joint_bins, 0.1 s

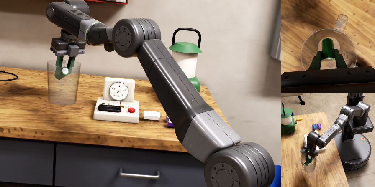R joints 46 64 16 -2 85 5, 552 -619 119, 16 -21 -96, -78 -62 1, 33. Torso joints 402. Camera 336 826 490, -4 -96 -29, -99 2 10

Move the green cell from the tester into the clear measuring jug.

128 132 126 129 130 128 53 128
